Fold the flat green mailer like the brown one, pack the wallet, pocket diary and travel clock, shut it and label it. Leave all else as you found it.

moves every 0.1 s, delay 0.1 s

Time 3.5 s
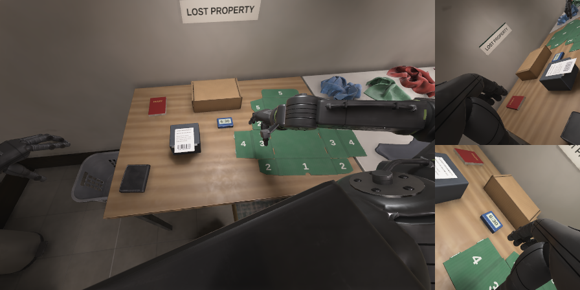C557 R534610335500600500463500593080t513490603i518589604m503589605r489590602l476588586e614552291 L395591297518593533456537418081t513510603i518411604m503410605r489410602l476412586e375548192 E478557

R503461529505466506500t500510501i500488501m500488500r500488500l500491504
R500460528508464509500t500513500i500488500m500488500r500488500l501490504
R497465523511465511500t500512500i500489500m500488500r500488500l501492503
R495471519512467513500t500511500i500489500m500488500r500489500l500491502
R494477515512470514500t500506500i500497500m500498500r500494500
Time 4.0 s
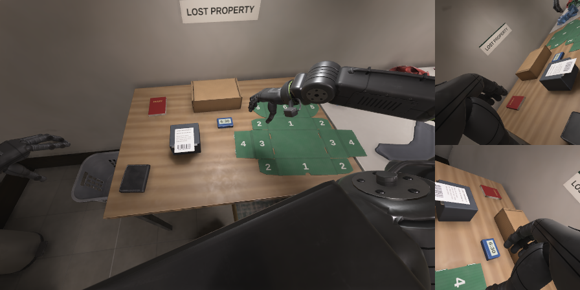C557 R534598344492600504430492571056t513505605i518573606m503574605r490574602l477576591e616546286 L395591297518593533456537418081t513510603i518411604m503410605r489410602l476412586e375548192 E478557

R494483512511473514500t501521497i500489499m500494499r500496500l500494500
R494488509511475515500t500503500i500498500m500497500l500498500
R494492507510478515500t501515497i500490498m500493499l500499500
R496494505507484511500t499493501i500503500m500499500
Ri500503500m500501500
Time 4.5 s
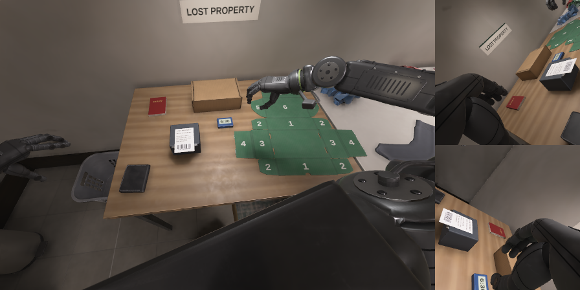C557 R530592350469594511412467535027t513522603i518561605m503564605r490567602l477568592e616546286 L395591297518593533456537418081t513510603i518411604m503410605r489410602l476412586e375548192 E478557

R499498500502496503500
Rt500496500
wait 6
R501499498
hold
hold
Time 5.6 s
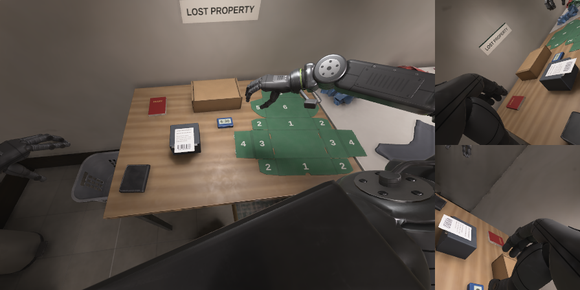C557 R530591350464593512412462529040t512513604i518565605m503566605r490566602l477568592e616547287 L395591297518593533456537418081t513510603i518411604m503410605r489410602l476412586e375548192 E478557

hold
R500500499
R500505499e500506500 L500504499e500506501
R500513499e500514500 L500513499e500514501
R501522499e500522500 L500522499e500522501
R501529499e500527500 L501529499e500527501
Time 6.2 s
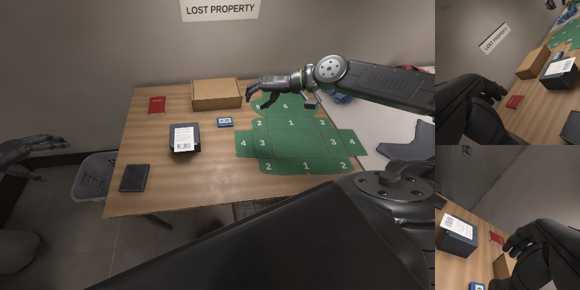C557 R530591350464593512412462529040t512513604i518565605m503566605r490566602l477568592e616546287 L395591297518593533456537418081t513510603i518411604m503410605r489410602l476412586e375547192 E478557

R501532499e500530500 L501532499e500530501
R500531499e500530500 L501531499e500530501
R500524499e500529500 L500524499e500529500
R500515499 L500514499
L500506499
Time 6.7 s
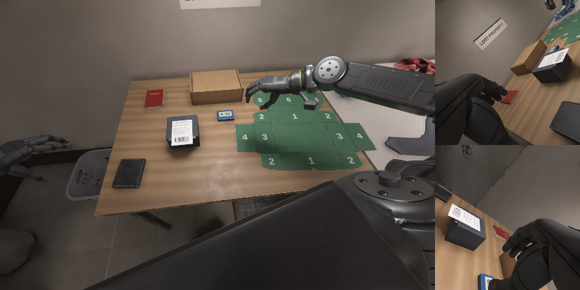C557 R530591350464593512412462529040t512513604i518565605m503566605r490566602l477568592e616546287 L395592297518593533456537418081t513510603i518411604m503410605r489410602l476412586e375547192 E478557

hold
hold
hold
B500498499
B499491494
B497480488
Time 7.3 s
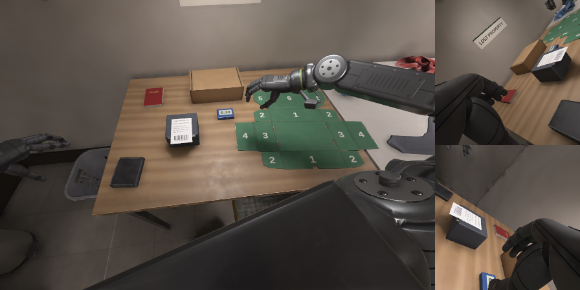C557 R530591350464593512412463529040t512513604i518565605m503566605r490566602l477568592e616547287 L395591297518593533456537418081t513510603i518411604m503410605r489410602l476412586e375548192 E478557

B495469481
B493460476
B492453471
B491446467
B489441463
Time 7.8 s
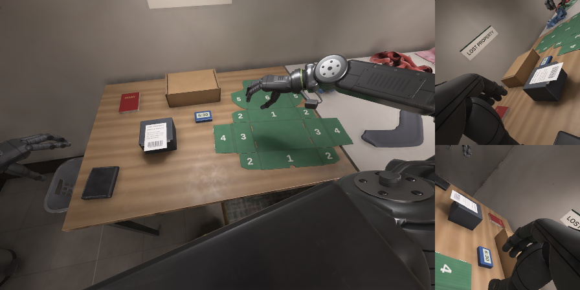C557 R530591350464593512412463529040t512513604i518565605m503566605r490566602l477568592e616547287 L395591297518593533456537419081t513510603i518411604m503410605r489410602l476412586e375547192 E478557

B488438461
B488437460
R502499498 B489437461
B489438462
B490442464
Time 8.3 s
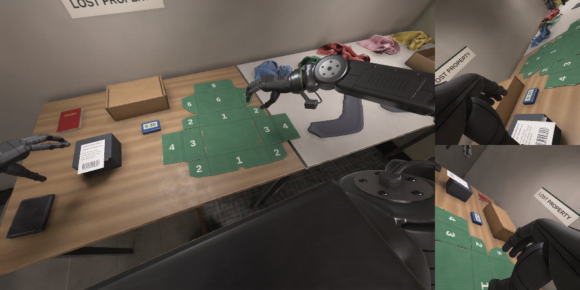C557 R530591350464593512412462529040t512513604i518565605m503566605r490566602l477568592e616547286 L395591297518593533456537418081t513510603i518411604m503410605r489410602l476412586e375547191 E478557

B491447467
B492454471
B494462477
B496472482
B497481488
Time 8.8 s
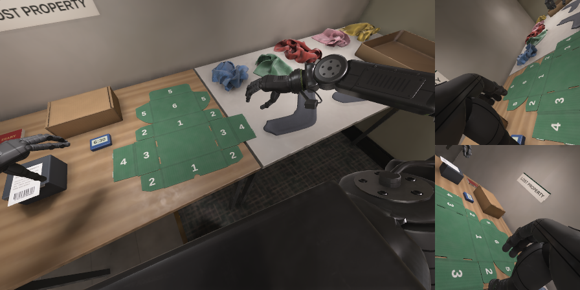C557 R529591350464593512412462529040t512513604i518565605m503566605r490566602l477568592e615547286 L394591297517593533456537418081t513510603i518411604m503410605r489410602l476412586e374547191 E478557

hold
hold
hold
hold
hold
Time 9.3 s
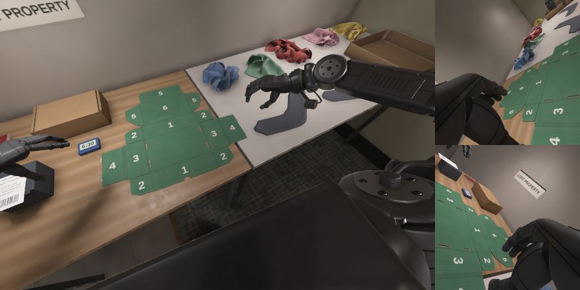C557 R529591350464593512412462529040t512513604i518565605m503566605r490566602l477568592e616547287 L394591297518593533456537418081t513510603i518411604m503410605r489410602l476412586e375548192 E478557

hold
hold
hold
hold
E506499
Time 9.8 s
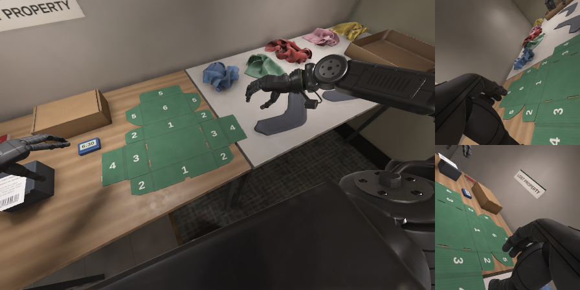C557 R530591350464593512412462529040t512513604i518565605m503566605r490566602l477568592e616547287 L395591297518593533456537418081t513510603i518411604m503410605r489410602l476412586e375548192 E478557

E526496
E554491
E574488
E574487
E552491
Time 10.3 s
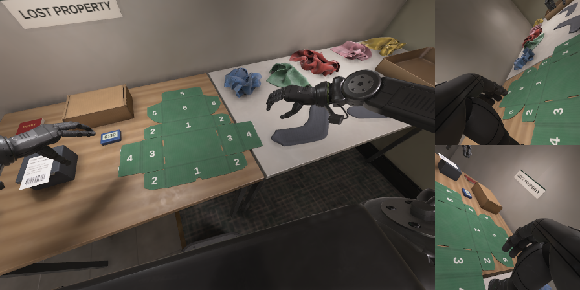C556 R546591344466593516417462541040t512513604i518565605m503566605r490566602l477568592e622547270 L405591310522593530445537425081t513510603i518411604m503410605r489410602l476412586e371548208 E486556

hold
hold
hold
hold
hold
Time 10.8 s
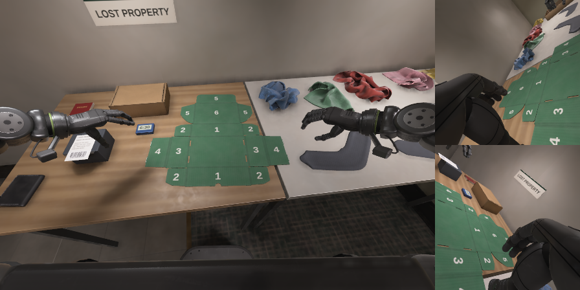C553 R570592330471593524428463558040t512513604i518565605m503566605r490566602l477568592e628548240 L425592329528593524430537439081t513510603i518411604m503410605r489410602l476412586e369549237 E499553

hold
R489513517500495500500 L512512517500504500500t500498501i500502501m500502500r500502500l500501501
R478526536499491499500 L523525535499509501500t500493501i500507501m500508500r500508500l500505503
R469537552499488498500 L533536551499512501500t500489501i500512501m500512500r500512500l500509504
R464541558499486498500 L537541558499514502500t500488500i500512500m500512500r500512500l501509504
R463542559499486498500 L538542559499514502500t500488500i500511500m500512500r500512500l501508503
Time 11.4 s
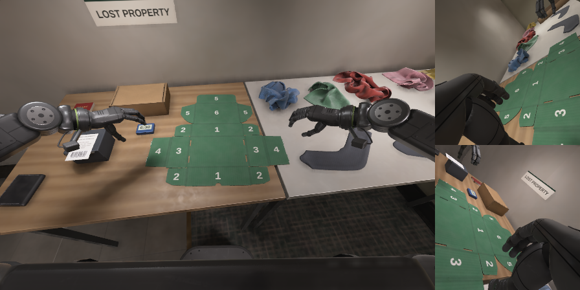C553 R563600341470593520422464552040t512513604i518565605m503566605r490566602l477568592e626558252 L432600340530593521424536446068t513501605i518421606m503420605r490420602l476419589e371558249 E499553

R462541557500486498500e455545572 L539541557500514502500t500488500i500511500m500512500r500512500l500509502e542543573
R462541556500486498500 L539541556500514502500t500493500i500504500m500502500r500507500l500508501e550536571
R462541556500486497500 L539540556500514502500t501478497i500511499m500505499r500505500l500507500
R465538553500487497500 L537538553500513502500t500497500i500503500m500503500r500502500l500503500
R470533545500488498500 L532533546500511502500t501485497i500510499m500507499
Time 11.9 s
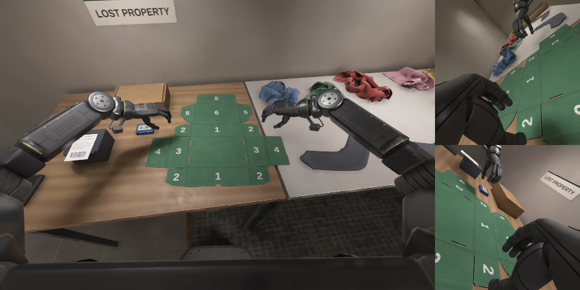C554 R550615362468594513414466537040t512513604i518565605m503566605r490566602l477568592e608576280 L445615360531594514415534460041t513485604i518433605m503430605r490433602l477431592e387575277 E499553

R479522529 L523522530500508502500t499507501i500498500m500502500
R488511514 L513511515i500497500
R495503504
hold
Lt500502500
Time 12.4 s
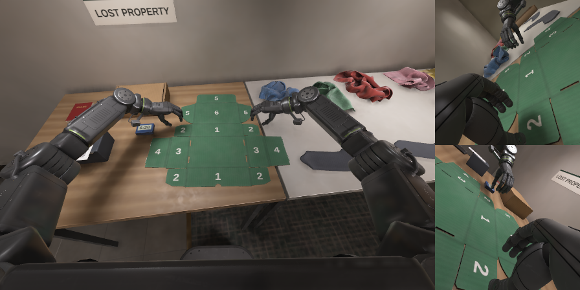C554 R542624373469594509410467528040t512513604i518565605m503566605r490566602l477568592e592580293 L454624372531595510410532469038t512486604i518435605m503435605r490434602l477432592e403579291 E499553

hold
hold
hold
R500506498 L500506498
R499514497 L499514498
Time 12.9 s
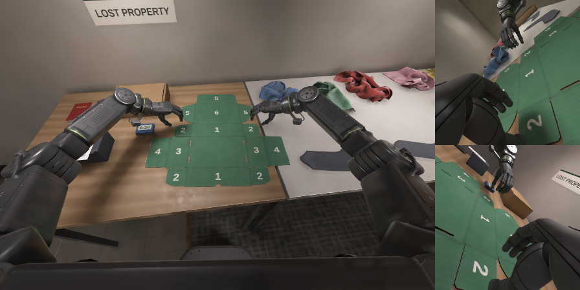C554 R542624374469595510410467528040t512513604i518565605m503566605r490566602l477568592e591580293 L454624372531595510410532469040t512487604i518435605m503435605r490434602l477432592e404579291 E499553

R499520497 L499520498
R498521498 L499522498
R498519498 L500519498
R498515498 L501516498
R499510498 L501510498
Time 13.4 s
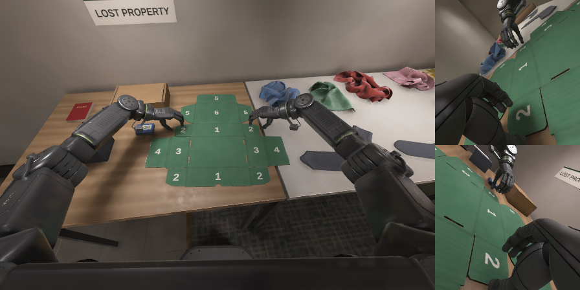C554 R542632373469594509410467528040t512513604i518565605m503566605r490566602l477568592e589583293 L453632372531595510410532469040t512487604i518435605m503435605r490434602l477432592e406583291 E499553

hold
hold
Lt501501500
hold
hold
R493501499t502498501 L507501500t502502500
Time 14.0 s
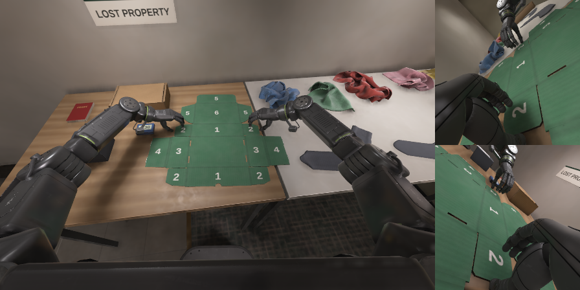C553 R542633374469595510410468528039t512514604i518565605m503566605r490566602l477568592e588584294 L453633372530595510410532469039t512486604i518435605m503435605r490434602l477432592e407584292 E499553

R488500499 L513500500t502502501
R487500499 L513500499
R491501499
hold
R497501499t503504500 L502501499t503497500
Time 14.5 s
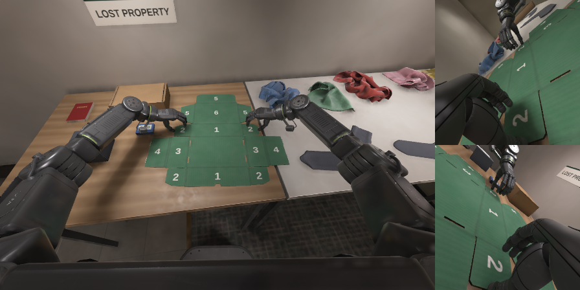C553 R539632374469595510410468528044t511509605i518565605m503566605r490566602l477568592e587584294 L456633372530595510410532469043t511490605i518435605m503435605r490434602l477432592e408584292 E499553

R498498499 L502497499t503496500
R497493499t504506500 L502492499t504495500
R497487499 L503486499
R495481498t503507499e505491502 L505481499t503494500e495491501
R493478497t502508499 L507478498e496490502
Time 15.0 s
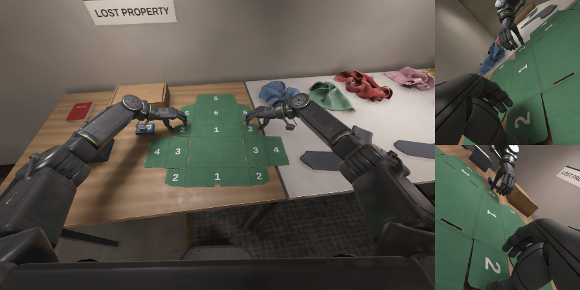C554 R538630373469595509410468528044t513509605i518565605m503566605r490566602l477568592e588584293 L457630372530595510410532469044t513491605i518435605m503435605r490434602l477432592e407583291 E499553

R490478497t502510499 L510478498t502492499e497490503
R487479498 L513479499t502490499
R486480499t503512499 L514480499t502489499
R492481499t504513499 L507481499500500499500t503487499
R501485499t504515499 L498484499t503486499
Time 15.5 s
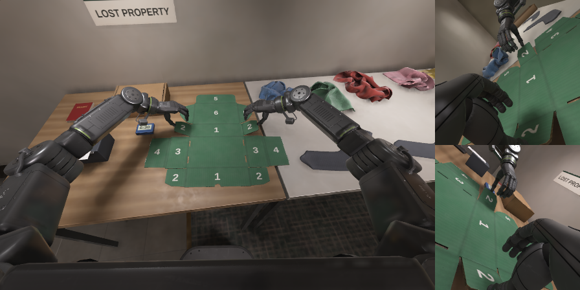C554 R535622373469595510410468528045t512508604i518565605m503566605r490566602l477568592e591580295 L460622372530595510410532469046t512493605i518435605m503435605r490434602l477432592e405579292 E499553

R511494499t504514499 L488494499t503486499
R519504499 L481504498t501493499
R522516499t498496500 L478516498t498504500
R521525499t497492501 L479526498t498507501
R513531499 L486531498t498507501
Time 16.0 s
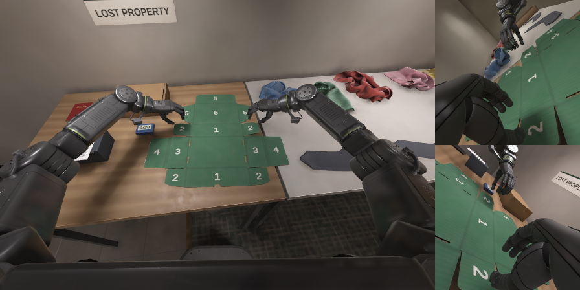C554 R540623373469595510410467528034t515519604i518565605m503566605r490566602l477568592e592580293 L455623372531595510411533469035t514482604i518435605m503435605r490434602l477432592e403579291 E499553

R506531499 L494532499
R500524498 L500524499
R495514498t500499500 L505515499
R489506498 L511506499
R483499498 L518499499
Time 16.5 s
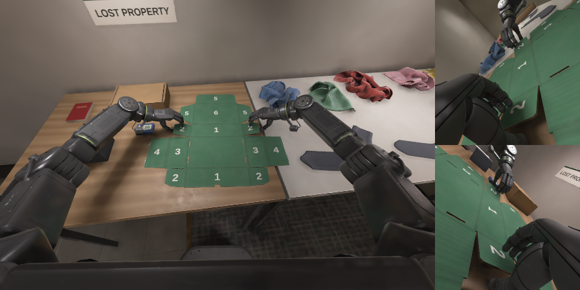C554 R542633373469594509410467528039t513514604i518565605m503566605r490566602l477568592e589584293 L453633372531595510411533469040t513487605i518435605m503435605r490434602l477432592e407583291 E499553

R481489498 L519489499e502495504
R484480499e502491503 L516480499e497491503
R490481498 L510480499e497491502
R495487498 Le499495502
L502494498
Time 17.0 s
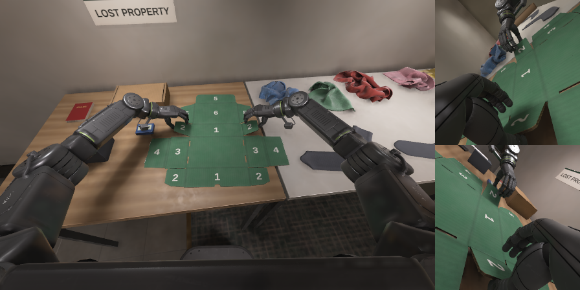C554 R536628373469595510410468528040t513513604i518565605m503566605r490566602l477568592e589583294 L459628372531595510411532469041t512488605i518435605m503435605r490434602l477432592e406582292 E499553

hold
Lt500499500
Rt500501500
R499497498 L502497498
R491489498 L509489499t501498500
R482480498501500501500 L518480499501500499500
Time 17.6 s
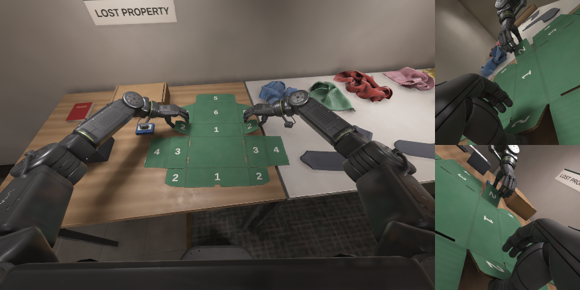C554 R536627373469595510410467528040t513513604i518565605m503566605r490566602l477568592e589582294 L460627372531595510411533469041t512488605i518435605m503435605r490434602l477432592e406581292 E499553

R473478498 L527478499501500498500
R467481498501500503500i500497500m500498500r500497500l500499500 L533482498501500497500t500499500i500503500m500502500r500503500l500503500
R463489497501500504500t500506500m500499500r500494500l500494500 L537489498501500496500t500493499m500501500r500506500l500506500
R462497497501500504500t502521496i500490499m500495499 L538497499502500496500t502478495i500510498m500505499
R463508497502500504500t504536488i499483496m500492498 L538507499502500495500t504464488i500517496m500508498
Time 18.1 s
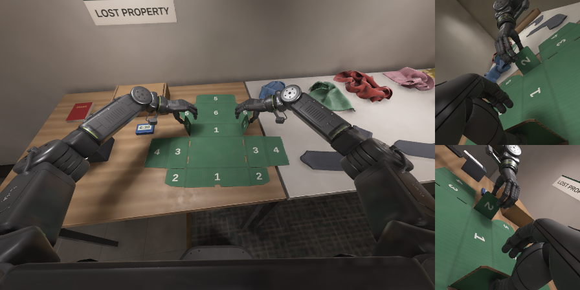C554 R524620373466593511411464528036t512515604i518563605m503564605r490562602l477565592e588581295 L471621372534593511412535470036t512485604i518437605m503436605r490438602l477436592e407580293 E499553

R465516498502500504500t504535485i499483495m500491498 L535516499t504467487i499516496m500508498e522512506
R470524498501500504500t499487503i500506501m500500501 L530525498501500497500t499514504i500494502m500499502r500499500e523514504
R476529498501500503500t497473508i501511503 L523529498501500497500t497527509r500499500l500499500e523514503
R485523498 L515523498t498527508e517512501
R492511498t499485503 L507510499t499516502m500499500
